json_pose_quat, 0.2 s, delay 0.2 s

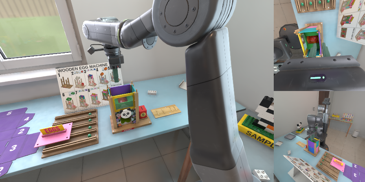R 577 191 1027, 0 0 -100, 100 -1 0, 19. Base. Camera 21 242 1303, 81 -22 -54, -29 -96 -3
{"arm": {"position": [0.577, 0.191, 1.027], "rotation": [0.002, -0.710, -0.704, -0.001], "gripper": 0.019}, "base": [0.000, 0.000, 0.000]}

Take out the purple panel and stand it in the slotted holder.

{"arm": {"position": [0.579, 0.175, 0.979], "rotation": [0.000, -0.711, -0.704, 0.001]}}
